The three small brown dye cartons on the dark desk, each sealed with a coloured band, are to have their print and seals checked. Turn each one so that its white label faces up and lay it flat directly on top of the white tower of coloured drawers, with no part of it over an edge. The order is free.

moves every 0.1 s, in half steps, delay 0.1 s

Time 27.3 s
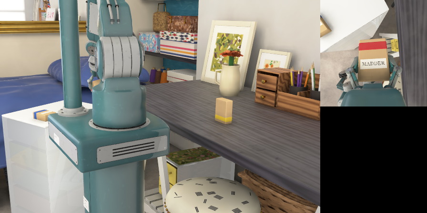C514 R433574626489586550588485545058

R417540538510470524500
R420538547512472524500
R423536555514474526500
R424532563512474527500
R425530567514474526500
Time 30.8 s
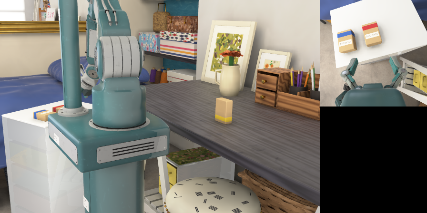C514 R411590635449572547573507568070

R578498422483524480500
R580496425482524479500
R583490430480524480500
R583486436482526481500
R584482443483528480500
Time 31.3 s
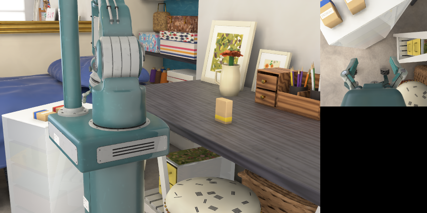C514 R433588616473586543587502549070

R586480450483528480500
R585478459483528480500
R585476464485530479500
R585474470486530480500
R585474476488530481500
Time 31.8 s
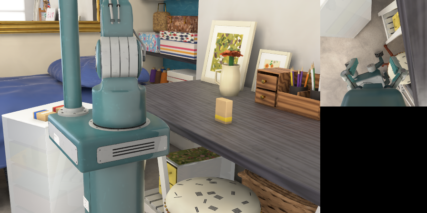C514 R454583605498594535596492527070

R587474480488532481500
R587474483488532484500
R585474481485532487500
R584474480485534490500
R582474479485534493500
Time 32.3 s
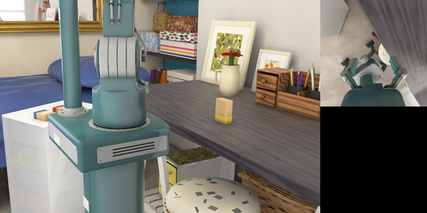C514 R480576599521596518598479497070

R581476477483534494500
R580478476483532497500
R577480476483532500500
R573480474482532501500
R570482471482532504500
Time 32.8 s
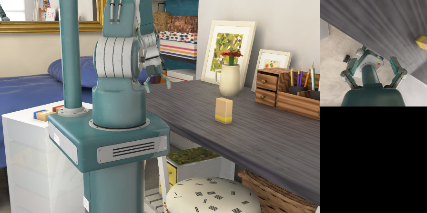C514 R500571594526597498593475474070

R567484471482532507500
R564486471481532510500
R560486470483530511500
R557488470484530512500
R556490471484530515500
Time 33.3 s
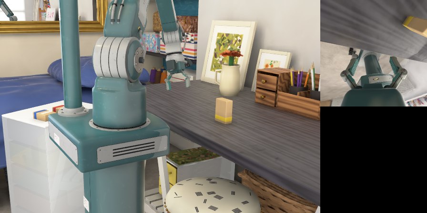C514 R518568586514596475584475451070

R554490473486528517500
R553490474487528518500
R550492474487528521500
R548494475488526522500
R548496478490524524500
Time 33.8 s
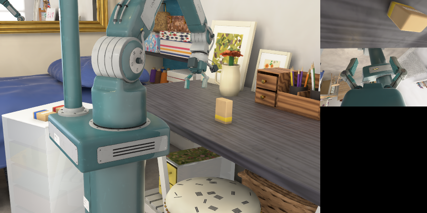C514 R534566579486591461570482431070

R548496478491524525500
R550496480494524525500
R557498478497524525500
R564500480500524523500
R564500483501520516500
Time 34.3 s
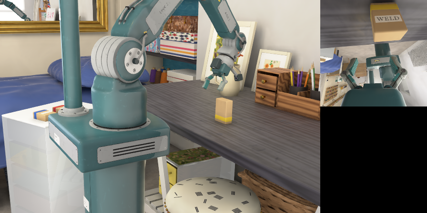C514 R549566573456582463556492417070

R557498487504514507500
R535498491504508501500
R516498493
hold
hold
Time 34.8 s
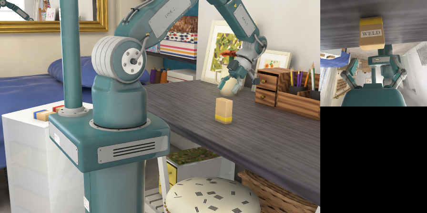C514 R559566571448580469548497412070

R499498499500502500500
hold
hold
R499524499
R497552500501500499500
R494564497
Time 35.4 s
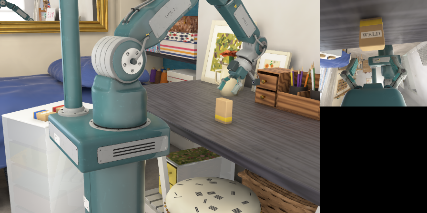C514 R559567571448580469547497412070

R493560496
R494548494
R494532494
R496516496
R499506499
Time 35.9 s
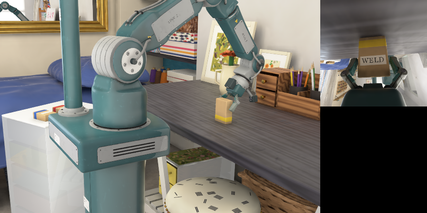C514 R558583571448580470547497412070

hold
hold
R500496497500500500460
R499496496500500500460
R500498497501500501460
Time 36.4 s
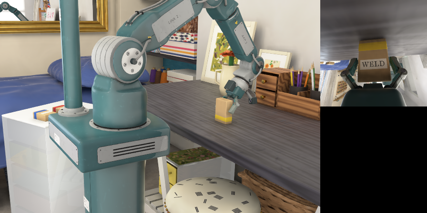C514 R558584571449580470547497412070

R500498497501500501460
R499498499500500500490
R497498497500500500490
R497500497500500500490
hold
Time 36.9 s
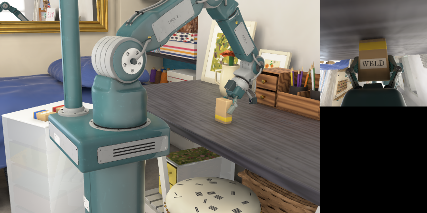C514 R558584571448580470547497412058

R500500497
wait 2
R500470497
R497440500500498497500
R487424513503492489500
R474426525502486479500
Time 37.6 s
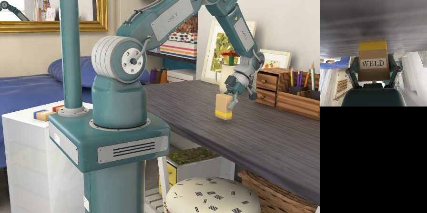C514 R558578571449580470547497412058

R463444531499480473500
R457468530499476473500
R456482529499476473500
R457486528500476472500
R456488529500476472500
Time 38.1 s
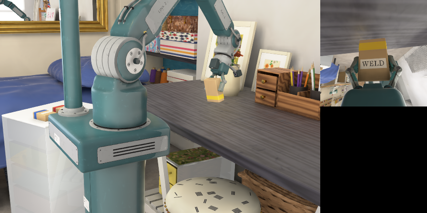C514 R549567578472589463560486421058

R456490532503476472500
R456492532506474475500
R454492533507472476500
R451494536509472477500
R449496539510472479500
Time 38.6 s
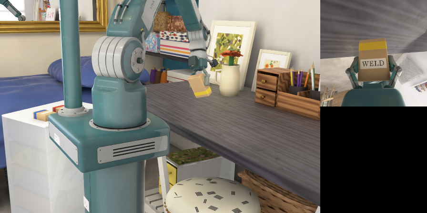C514 R536565588508593464572470438058

R446498539512472480500
R444498540513472482500
R441500540514470483500
R439502540516470485500
R434504541517470489500
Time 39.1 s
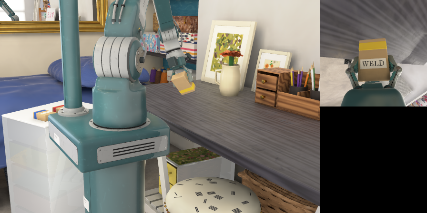C514 R521565600533592480581461456058

R430506540516468490500
R427508540517468492500
R424510537517468495500
R422512534517466497500
R419514531517466500500
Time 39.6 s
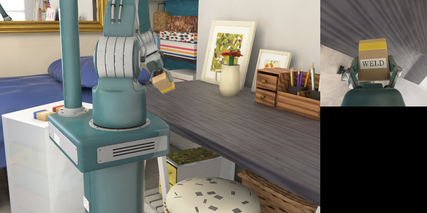C514 R501568612543590506588459475058

R416516531517466503500
R413520528515466504500
R412522524514468506500
R412524521513468510500
R413526520511466514500
